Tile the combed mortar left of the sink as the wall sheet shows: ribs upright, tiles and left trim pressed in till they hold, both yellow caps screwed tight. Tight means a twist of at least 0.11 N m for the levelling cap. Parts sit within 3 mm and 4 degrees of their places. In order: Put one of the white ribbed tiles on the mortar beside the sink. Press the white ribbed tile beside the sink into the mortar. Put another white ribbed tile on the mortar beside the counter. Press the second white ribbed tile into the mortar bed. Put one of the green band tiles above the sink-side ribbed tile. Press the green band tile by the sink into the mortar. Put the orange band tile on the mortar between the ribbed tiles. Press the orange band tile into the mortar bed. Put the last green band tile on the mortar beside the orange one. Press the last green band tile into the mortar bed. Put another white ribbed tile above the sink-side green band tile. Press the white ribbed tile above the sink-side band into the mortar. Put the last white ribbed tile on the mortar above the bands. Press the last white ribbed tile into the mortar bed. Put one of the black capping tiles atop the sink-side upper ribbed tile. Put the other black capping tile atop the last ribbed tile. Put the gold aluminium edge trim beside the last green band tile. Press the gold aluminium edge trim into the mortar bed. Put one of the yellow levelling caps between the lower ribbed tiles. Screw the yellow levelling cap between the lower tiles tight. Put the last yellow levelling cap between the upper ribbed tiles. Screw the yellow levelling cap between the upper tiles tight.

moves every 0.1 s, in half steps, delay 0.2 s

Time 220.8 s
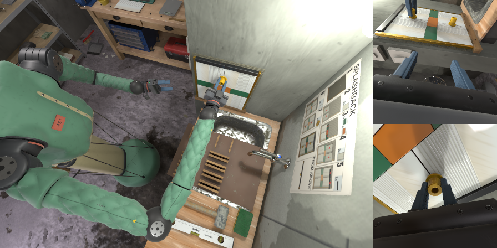C567 R530681383538500592418454534025e451677220 L456711402600500499500600508070e292745456

R499494498544500599500
R499494498544500597500
R499494498542500599500
R499494498540500589515e519448505
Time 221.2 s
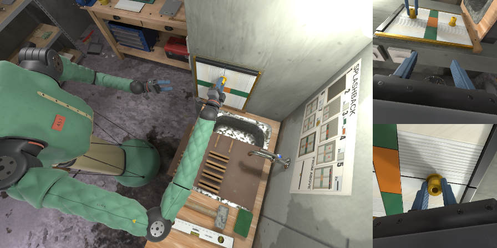C567 R530681383538500592474404511025e451677220 L456711402600500499500600508070e292745456

R497496499527500558511
R496496500509500520500
R493496499
hold
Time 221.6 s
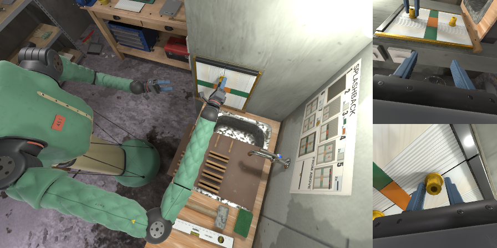C567 R531681383538499592535408485040e453672220 L456711401600500499500600508070e292745456

hold
R492496501497500493500
R494496501482500458500
R494496501466502421500
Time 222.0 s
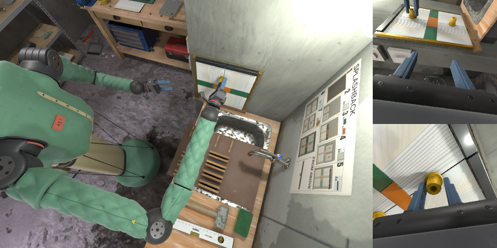C567 R531681383538500592536408485036e453672219 L456711401600500499500600508070e292745456

R494498501458502403500
R496498500458500403500
R497494497459500400500
R497496497458500403500
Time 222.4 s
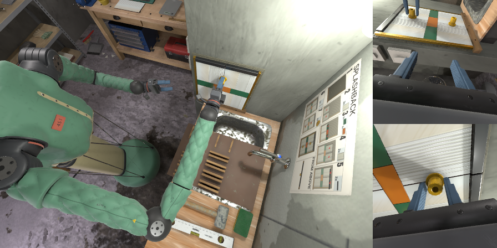C567 R530681383539500592487401505036e451678220 L456711402600500499500600508070e292745456

R495498498458500401500
R497496497458500401500
R497498497458500401500
R499496498458500403500
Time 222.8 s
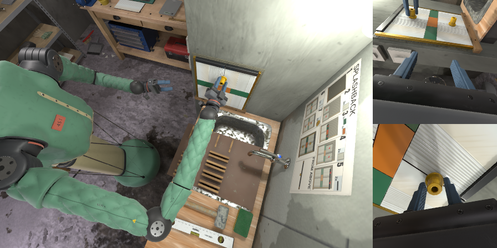C567 R530681383538500592424443531036e451677220 L456711401600500499500600508070e292745456

R497496499460502402500
R497496497459502400500
R497498497458500403500
R498496496458500403500
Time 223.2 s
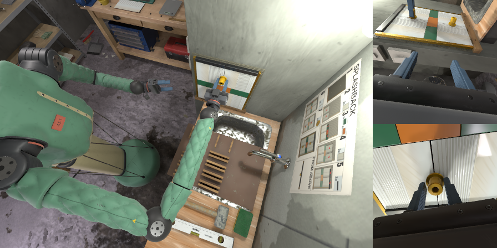C567 R530681383538499592410522538036e451677220 L456711401600500499500600508070e292745456

R498496496458500403500
R498496496458502403500
R497496499458502401500
R497498499459500404500
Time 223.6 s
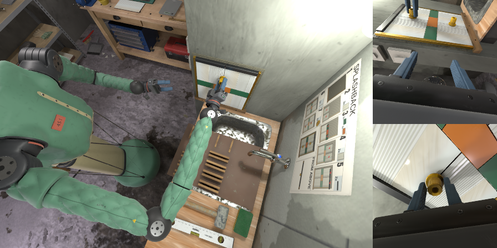C567 R530681383538500593453586519036e451677220 L456711401600500499500600508070e292745456

R497496497458500403500
R498496496458500401500
R498496496459500400500
R497496499459500400500
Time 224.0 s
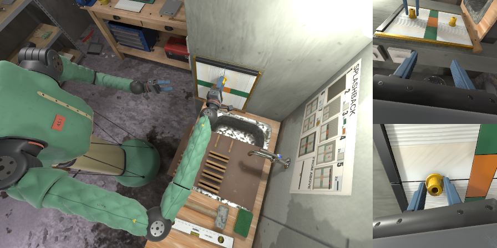C567 R530681383539500592527596489036e451677220 L456711402600500499500600508070e292745456

R497498499458500403500
R497494497461500408500
R497496497476500443500
hold
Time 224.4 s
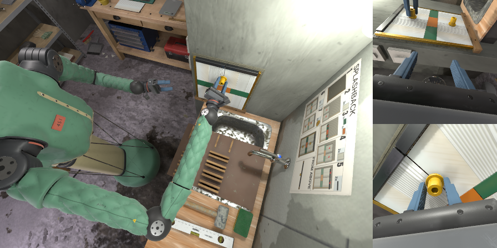C567 R530681383538500592583544466036e451678220 L456711401600500499500600508070e292745456

R497496499499500498500
R497496497500500500483
hold
R497494499
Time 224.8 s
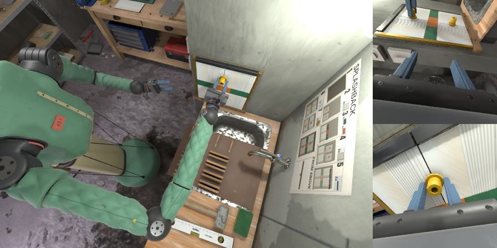C567 R530681383538500592591518462036e451678220 L456711401600500499500600508070e292745456

hold
hold
hold
R499494498520502542490
R499494498538500584500
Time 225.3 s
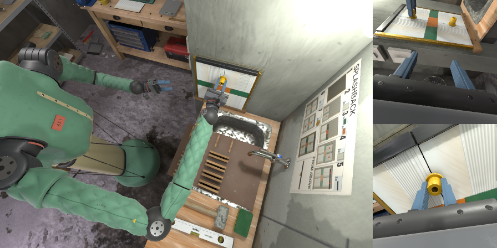C567 R530681383538500593591517463026e451678220 L456711401600500499500600508070e292745456

R499494498542500599500
R499494498544500603500
R499494498543500601500
R499494498543500601500
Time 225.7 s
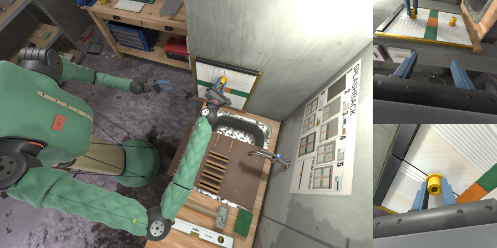C567 R530681383538500592563573474025e451678220 L456711402600500499500600508070e292745456

R499496498543500601500
R499496498543500601500
R499496498542500599500
R499496498542500599500
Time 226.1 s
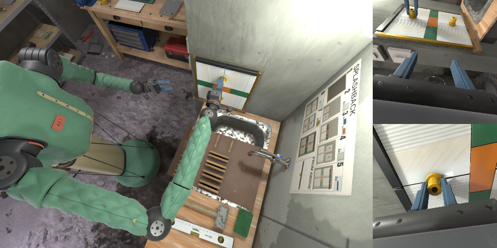C567 R530681384538500592493600503025e451678220 L456711402600500499500600508070e292745456

R499496498543500601500
R499496498542500599500
R499496498543500601500
R499496498542498597500
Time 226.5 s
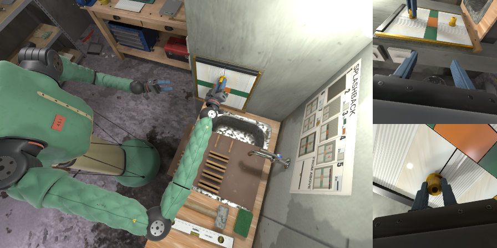C567 R530681384539500592428562530025e451678220 L456711401600500499500600508070e292745456

R499496498543498601500
R499496498543500601500
R499496498542500597500
R499496498542500599500
